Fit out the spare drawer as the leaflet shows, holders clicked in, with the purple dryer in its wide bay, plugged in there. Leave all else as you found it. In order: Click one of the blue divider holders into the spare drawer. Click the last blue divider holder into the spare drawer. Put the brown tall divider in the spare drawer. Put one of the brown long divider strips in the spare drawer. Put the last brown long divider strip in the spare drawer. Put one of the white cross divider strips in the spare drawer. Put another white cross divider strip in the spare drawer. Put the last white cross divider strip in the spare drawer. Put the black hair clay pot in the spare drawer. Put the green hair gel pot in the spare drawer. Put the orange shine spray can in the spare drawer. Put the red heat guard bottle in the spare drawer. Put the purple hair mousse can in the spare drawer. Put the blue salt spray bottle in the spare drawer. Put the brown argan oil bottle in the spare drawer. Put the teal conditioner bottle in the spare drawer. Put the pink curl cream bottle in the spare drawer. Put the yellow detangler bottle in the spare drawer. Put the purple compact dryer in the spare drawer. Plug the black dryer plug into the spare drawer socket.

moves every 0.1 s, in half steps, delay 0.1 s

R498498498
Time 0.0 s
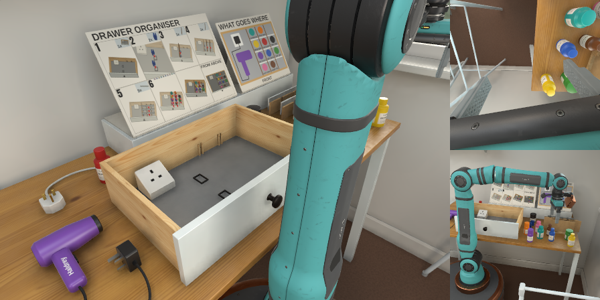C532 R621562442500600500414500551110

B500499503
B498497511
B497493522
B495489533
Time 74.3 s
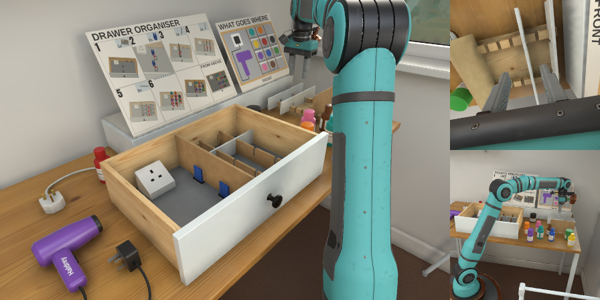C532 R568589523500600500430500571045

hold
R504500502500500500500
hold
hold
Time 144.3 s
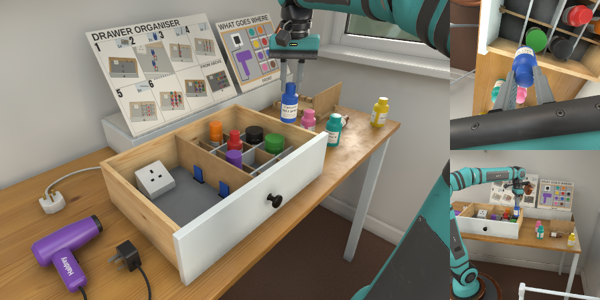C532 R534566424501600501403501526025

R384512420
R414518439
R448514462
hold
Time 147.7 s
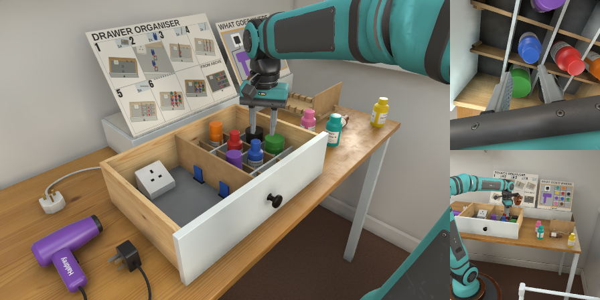C532 R526588421501600501404500529039

R627470610507522495500
R633484614509522495504
R635492616509522495500
R635496614509520493503
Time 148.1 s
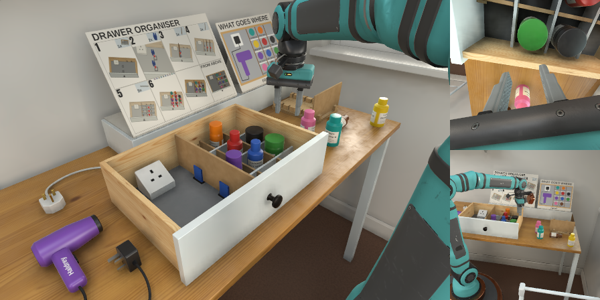C532 R546585439503600504408501540043

R635498614509520493500
R635498614507520495500
R635498616507520495500
R635500616509520495505
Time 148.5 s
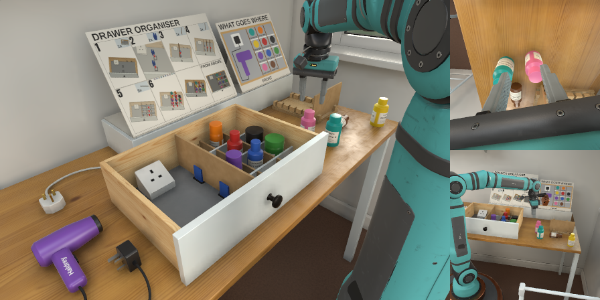C532 R567584457505600507413501550046

R635504616509520495500
R635510614511520495500
R631524614511522495500
R624540607511522495500
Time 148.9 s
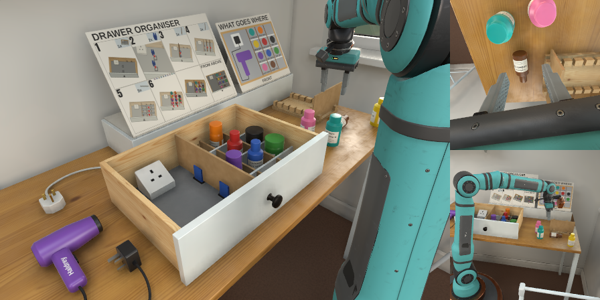C532 R588586475508599511420500559051

R607568594509518495500
R585588573504510496503
R555594548
R530584525
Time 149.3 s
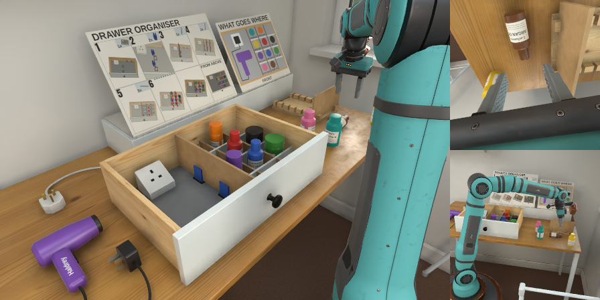C532 R603598488510599513424500565054

R511556509502500498500
hold
hold
hold
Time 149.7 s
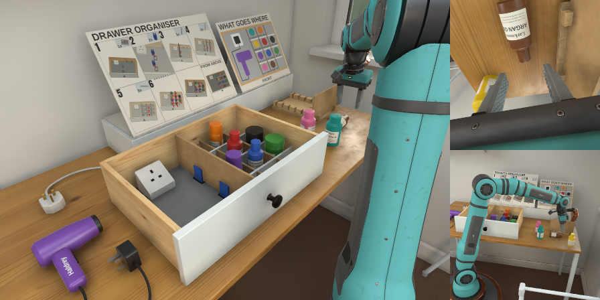C532 R605605489511599513424500565054

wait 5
R498496498
hold
hold
R496514498500500500497
R496534498500502500496
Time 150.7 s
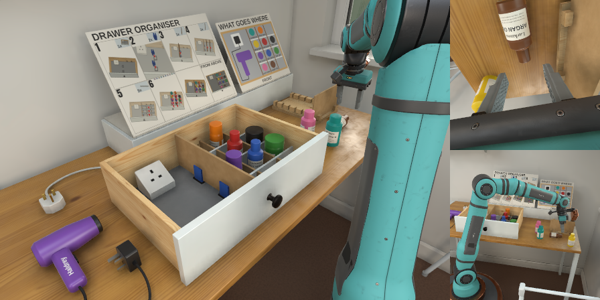C532 R605606489511598513424500565051

R496556496
R496566496500502500497
R496564496
R496554496500500500497
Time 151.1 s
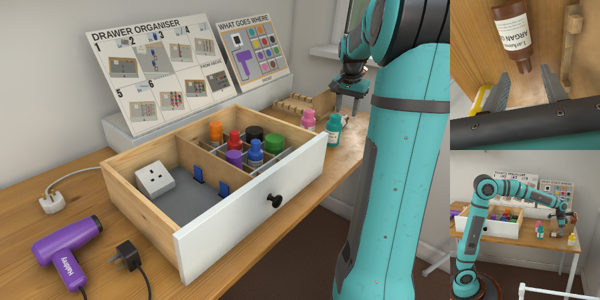C532 R604615489511599513425500566047

R498536496
hold
R498504498
hold
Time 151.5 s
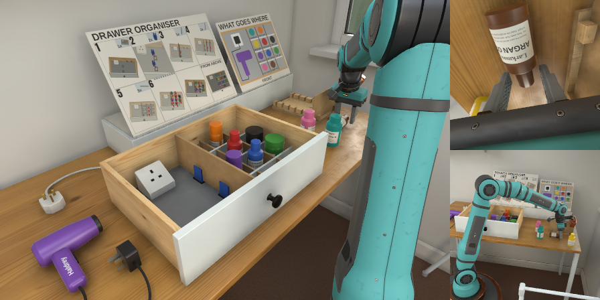C532 R604620489511599513425500566044

R498498498502500500497
R498498498502500500496
hold
R500496498500500500497
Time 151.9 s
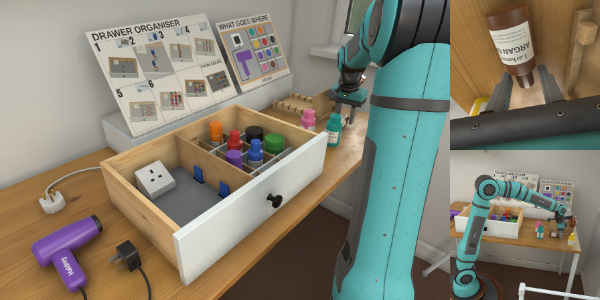C532 R604620489511598514425499566040

hold
R500496498500500500497
R498498498
R498498498500500500497
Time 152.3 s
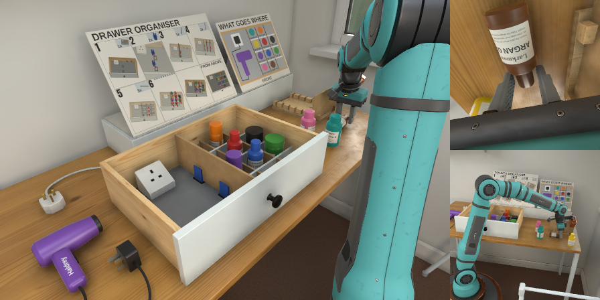C532 R604620489511599513425499566034

hold
R498496498500500500497
hold
R498496498500500500497
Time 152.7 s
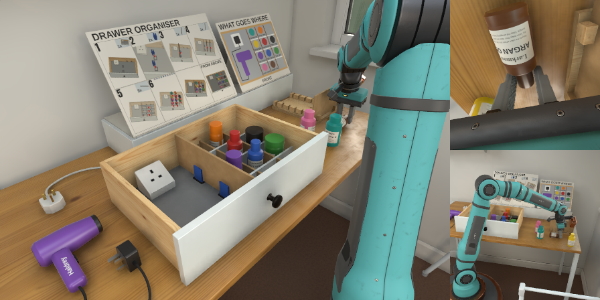C532 R604620489511599513425500566028

hold
R500498500500500500497
hold
hold
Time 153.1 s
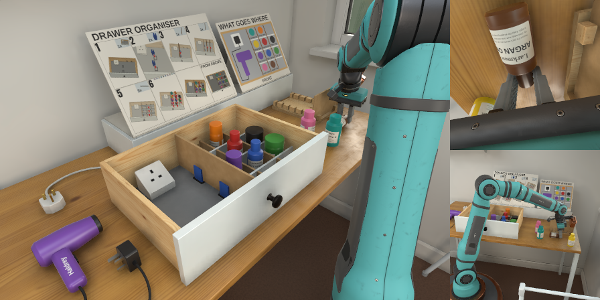C532 R604620489511599513425500566024

R498496498500500498496
R495482491500500498509
R489466487
R484450480500500502500
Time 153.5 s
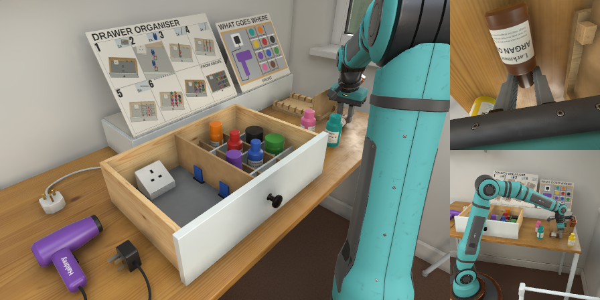C532 R604619488512598513425500566024

R480444476498500504500
R475444469493500505500
R471448467491500507500
R468454462489500509500
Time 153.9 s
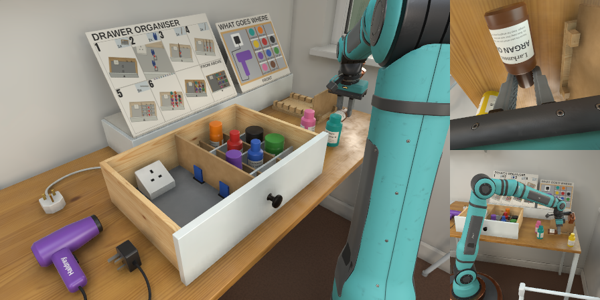C532 R600611484509599511425500566024

R464458458489500511500
R463464454487500511500
R461470452487500511500
R461480454489500511500
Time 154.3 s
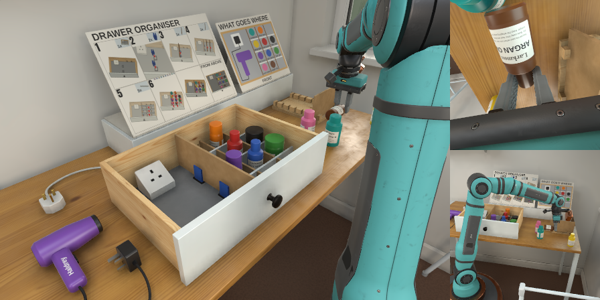C532 R594605478504600505425500566024

R462486456491500509500
R468492460
R473496467
R477498471498500502500
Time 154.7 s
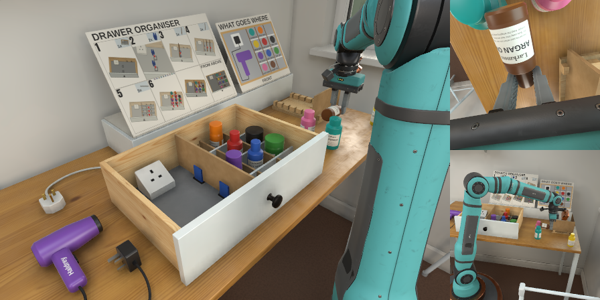C532 R589604472500600501425500566024

R478500476
R484498482
hold
R497498494
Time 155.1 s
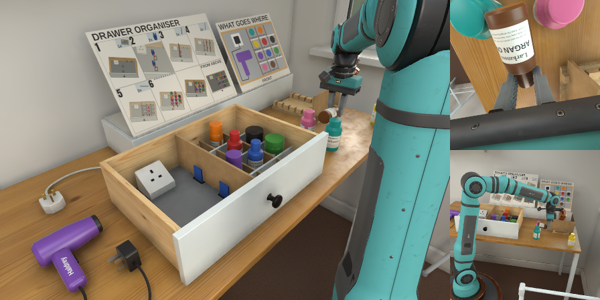C532 R586604469500600500425500566024

hold
hold
hold
R511482513500500500490
R523468529
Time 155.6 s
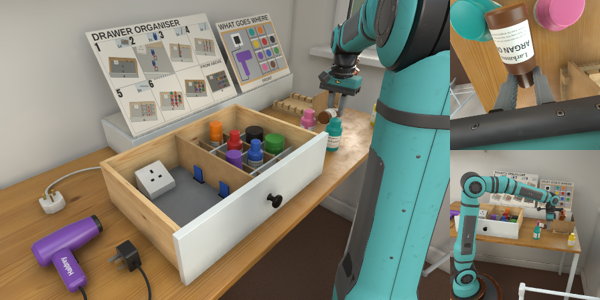C532 R587604469500600500425500566024

R540454542
R548450545504496502500
R543460535517482512500
R532474521530468521500
